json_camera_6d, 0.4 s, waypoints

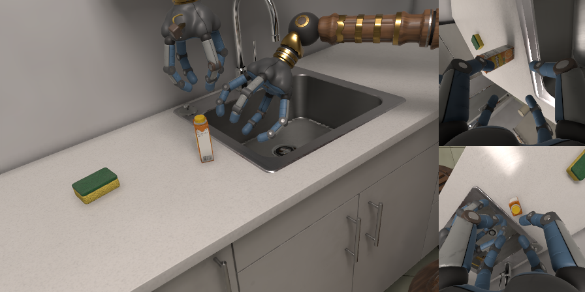R -45 -156 894, 15 86 49, -56 -34 76, 54, tips 0 -39 178, 35 0 177, 0 35 177, -34 0 177. L 56 -58 937, -56 83 0, 28 19 94, 105, tips 0 63 179, 63 0 179, 0 -62 179, -62 0 179. Camera 1435, -13 -85 -51
{"right": {"position": [-0.045, -0.156, 0.894], "rotation": [-0.819, 0.381, -0.430, -0.556, -0.337, 0.760], "gripper": 0.054, "thumb": [0.000, -0.039, 0.178], "index": [0.035, 0.000, 0.177], "middle": [0.000, 0.035, 0.177], "ring": [-0.034, 0.000, 0.177]}, "left": {"position": [0.056, -0.058, 0.937], "rotation": [-0.781, -0.523, 0.340, 0.281, 0.192, 0.940], "gripper": 0.105, "thumb": [0.000, 0.063, 0.179], "index": [0.063, 0.000, 0.179], "middle": [0.000, -0.062, 0.179], "ring": [-0.062, 0.000, 0.179]}}

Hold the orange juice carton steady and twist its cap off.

{"right": {"position": [-0.052, -0.141, 0.889], "rotation": [-0.987, 0.160, -0.003, -0.083, -0.497, 0.864], "gripper": 0.053, "thumb": [0.000, -0.037, 0.179], "index": [0.037, 0.000, 0.179], "middle": [0.000, 0.037, 0.179], "ring": [-0.037, 0.000, 0.179]}, "left": {"position": [0.023, -0.065, 0.963], "rotation": [-0.523, -0.802, 0.290, 0.182, 0.227, 0.957], "gripper": 0.105, "thumb": [0.000, 0.062, 0.179], "index": [0.063, 0.000, 0.179], "middle": [0.000, -0.062, 0.179], "ring": [-0.062, 0.000, 0.179]}}
